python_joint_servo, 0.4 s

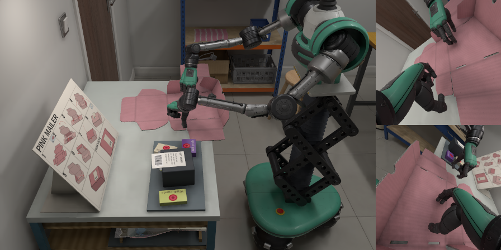R joints 53 20 -48 67 73 -72 -52, 548 -47 24, -2 -2 -100, 18 98 -3, 63, tips 15 8 124, 24 86 125, 6 86 125, -10 40 66, -21 39 60. L joints 47 24 -27 63 70 -71 -61, 605 170 31, 9 -6 -99, -39 91 -9, 30, tips 16 -16 108, 16 -78 108, 6 -44 74, -10 -40 66, -22 -39 59. Torso joints 305. Base. Camera 575 1402 901, 0 -81 -58, -100 0 0
right.servo_j([0.922, 0.341, -0.832, 1.171, 1.273, -1.260, -0.907])
right.gripper.move(0.063)
right.move_thumb(0.015, 0.008, 0.124)
right.move_index(0.024, 0.086, 0.125)
right.move_middle(0.006, 0.086, 0.125)
right.move_ring(-0.010, 0.040, 0.066)
right.move_little(-0.021, 0.039, 0.060)
left.servo_j([0.812, 0.418, -0.471, 1.094, 1.217, -1.231, -1.071])
left.gripper.move(0.030)
left.move_thumb(0.016, -0.016, 0.108)
left.move_index(0.016, -0.078, 0.108)
left.move_middle(0.006, -0.044, 0.074)
left.move_ring(-0.010, -0.040, 0.066)
left.move_little(-0.022, -0.039, 0.059)
torso.move(0.305)
base.move(0.000, 0.000, 0.000)

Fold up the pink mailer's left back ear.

right.servo_j([0.906, 0.318, -0.837, 1.112, 1.267, -1.224, -0.953])
right.move_middle(0.006, 0.085, 0.125)
left.servo_j([0.814, 0.392, -0.467, 0.997, 1.224, -1.186, -1.153])
left.gripper.move(0.028)
left.move_thumb(0.016, -0.017, 0.107)
left.move_index(0.016, -0.076, 0.107)
left.move_little(-0.021, -0.039, 0.059)
